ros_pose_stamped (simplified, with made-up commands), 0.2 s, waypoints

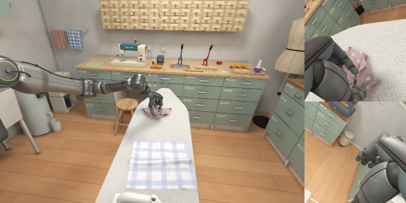R 709 45 1567, 0 0 -100, 100 0 0, 114, tips 18 -13 147, 25 124 148, 5 125 149, -15 125 145, -33 123 122. L 598 675 931, 0 1 -100, -69 -72 -1, 19, tips 18 -30 148, 18 -82 150, 7 -52 88, -11 -48 77, -25 -46 70. Camera 686 -169 1469, -11 87 -48, 99 14 1
right_pose: {position: {x: 0.7088, y: 0.0448, z: 1.5674}, orientation: {x: -0.707, y: -0.707, z: 0.002, w: 0.000}}
right_gripper: {position: 0.1142}
right_thumb: {thumb_x: 0.0177, thumb_y: -0.0126, thumb_z: 0.1470}
right_index: {index_x: 0.0251, index_y: 0.1241, index_z: 0.1484}
right_middle: {middle_x: 0.0047, middle_y: 0.1246, middle_z: 0.1491}
right_ring: {ring_x: -0.0149, ring_y: 0.1251, ring_z: 0.1447}
right_little: {little_x: -0.0334, little_y: 0.1229, little_z: 0.1224}
left_pose: {position: {x: 0.5982, y: 0.6755, z: 0.9314}, orientation: {x: -0.928, y: 0.372, z: -0.001, w: 0.004}}
left_gripper: {position: 0.0188}
left_thumb: {thumb_x: 0.0176, thumb_y: -0.0302, thumb_z: 0.1484}
left_index: {index_x: 0.0184, index_y: -0.0817, index_z: 0.1502}
left_middle: {middle_x: 0.0073, middle_y: -0.0518, middle_z: 0.0881}
left_ring: {ring_x: -0.0114, ring_y: -0.0479, ring_z: 0.0774}
left_little: {little_x: -0.0250, little_y: -0.0465, little_z: 0.0697}

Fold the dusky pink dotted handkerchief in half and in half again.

right_pose: {position: {x: 0.7089, y: 0.0449, z: 1.5673}, orientation: {x: -0.707, y: -0.707, z: 0.001, w: 0.000}}
left_pose: {position: {x: 0.5993, y: 0.6764, z: 0.9277}, orientation: {x: -0.916, y: 0.401, z: -0.001, w: 0.003}}
left_gripper: {position: 0.0277}
left_thumb: {thumb_x: 0.0174, thumb_y: -0.0239, thumb_z: 0.1483}
left_index: {index_x: 0.0180, index_y: -0.0877, index_z: 0.1496}
left_middle: {middle_x: 0.0072, middle_y: -0.0518, middle_z: 0.0882}
left_ring: {ring_x: -0.0115, ring_y: -0.0476, ring_z: 0.0783}
left_little: {little_x: -0.0250, little_y: -0.0465, little_z: 0.0712}
